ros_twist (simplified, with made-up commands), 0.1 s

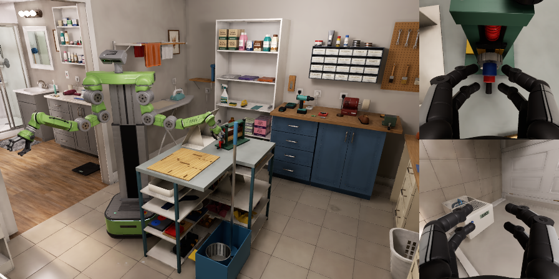R 547 -554 193, 56 -43 -71, 56 -43 71, 53, tips 19 -34 146, 18 35 146, -18 35 146, -18 -34 146. L 57 782 103, -43 39 -82, 67 74 0, 38, tips 19 28 147, 18 -26 146, -18 -24 146, -18 24 146. Base. Camera 2200 646 896, -94 2 -35, 2 100 1

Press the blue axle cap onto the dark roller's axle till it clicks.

right_twist: {linear: {x: 0.000, y: 0.000, z: 0.000}, angular: {x: 0.00, y: 0.00, z: 0.00}}
right_gripper: {position: 0.053}
right_thumb: {thumb_x: 0.000, thumb_y: 0.000, thumb_z: 0.000}
right_index: {index_x: 0.000, index_y: 0.000, index_z: 0.000}
right_middle: {middle_x: 0.000, middle_y: 0.000, middle_z: 0.000}
right_ring: {ring_x: 0.000, ring_y: 0.000, ring_z: 0.000}
left_twist: {linear: {x: 0.049, y: -0.041, z: 0.019}, angular: {x: 0.00, y: 0.00, z: 0.00}}
left_gripper: {position: 0.034}
left_thumb: {thumb_x: 0.000, thumb_y: 0.000, thumb_z: 0.000}
left_index: {index_x: 0.000, index_y: 0.000, index_z: 0.000}
left_middle: {middle_x: 0.000, middle_y: 0.000, middle_z: 0.000}
left_ring: {ring_x: 0.000, ring_y: 0.000, ring_z: 0.000}
cmd_vel: {linear: {x: 0.000, y: 0.000}, angular: {z: 0.00}}
